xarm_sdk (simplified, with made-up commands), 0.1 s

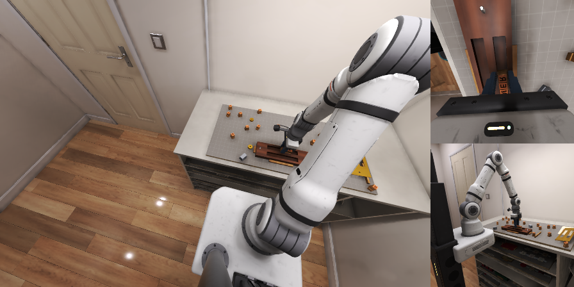R 464 -85 904, 0 1 -100, 100 1 0, 26. Base. Camera -9 168 1574, 52 14 -84, 26 -97 0
arm.set_servo_cartesian([464.4, -85.1, 903.7, 179.9, -0.4, 90.6])
arm.set_gripper_position(200)
base.move(0.0, 0.0, 0.0)

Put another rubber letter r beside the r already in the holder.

arm.set_servo_cartesian([464.5, -85.1, 913.6, 179.9, -0.4, 90.7])
